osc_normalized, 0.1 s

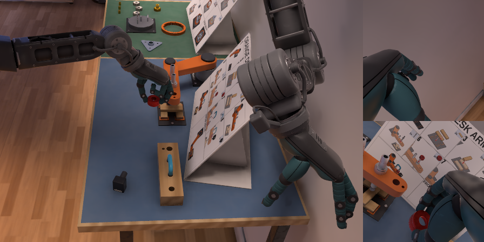R 35 24 915, 0 0 -100, -4 100 0, 28, tips 15 23 124, 24 66 126, 6 67 125, -10 43 56. L 586 240 1116, 26 -9 -96, -37 -93 -1, 96, tips 15 12 123, 21 -106 124, 4 -106 125, -13 -107 122. Camera 957 -28 1628, -75 11 -65, 9 99 7

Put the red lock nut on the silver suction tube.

[-0.061, 0.035, 0.025, -0.006, 0.002, 0.113, 0.72, 0.000, 0.000, 0.000, 0.000, 0.000, 0.000, 0.000, 0.000, 0.000, 0.000, 0.000, 0.000, 0.000, 0.000, 0.000, 0.000, 0.000, 0.000, -1.00, 0.000, 0.000, 0.000, 0.000, 0.000, 0.000, 0.000, 0.000, 0.000, 0.000, 0.000, 0.000]
